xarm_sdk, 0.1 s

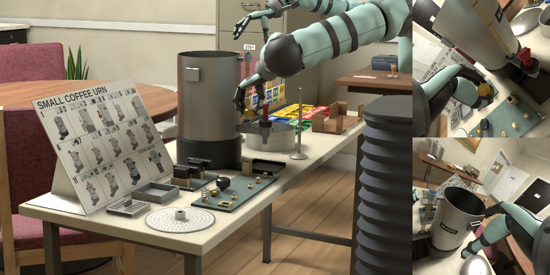R 574 -98 362, 4 36 -93, 78 57 25, 81, tips 13 -10 103, 18 89 104, 3 90 105. L 460 158 195, 0 0 -100, -100 3 0, 27, tips 13 -19 104, 20 -58 105, 6 -59 105. Base. Camera -260 1743 548, 46 -85 -24, -88 -48 0
right.set_servo_cartesian([573.9, -98.3, 362.3, 165.0, -14.8, 130.3])
right.set_gripper_position(850)
right.move_thumb(12.6, -10.4, 103.3)
right.move_index(17.8, 89.0, 104.3)
right.move_middle(3.4, 89.6, 105.3)
left.set_servo_cartesian([459.7, 158.4, 195.5, 179.9, 0.0, -91.8])
left.set_gripper_position(289)
left.move_thumb(12.8, -18.5, 104.4)
left.move_index(19.9, -58.1, 105.3)
left.move_middle(5.7, -59.0, 105.1)
base.move(0.0, 0.0, 0.0)

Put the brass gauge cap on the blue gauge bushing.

right.set_servo_cartesian([573.8, -98.4, 362.5, 165.0, -14.8, 130.3])
right.move_thumb(12.6, -10.3, 103.3)
left.set_servo_cartesian([463.7, 138.4, 244.9, 179.9, 0.0, -83.3])
left.set_gripper_position(135)
left.move_thumb(13.9, -34.4, 100.6)
left.move_index(18.9, -50.4, 103.5)
left.move_middle(5.4, -51.2, 102.4)
base.move(0.0, 0.1, 0.0)
